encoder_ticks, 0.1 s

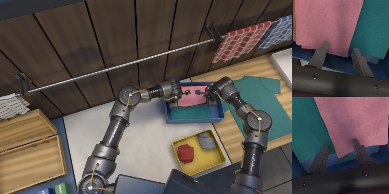R joints 88 16 -105 60 -67 0 32, 676 -188 70, 17 5 -98, 96 23 18, 51. L joints 89 -1 -106 65 -67 -3 80, 623 10 77, 20 -7 -98, -96 -24 -18, 50. Torso joints 704. Camera 82 76 1284, 41 8 -91, 19 -98 0
3045,2226,859,2727,1287,2052,2410,51,3058,2039,847,2787,1287,2009,2959,50,704

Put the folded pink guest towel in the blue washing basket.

3051,2206,850,2693,1246,2091,2398,58,3057,2040,861,2774,1270,2053,2950,58,704
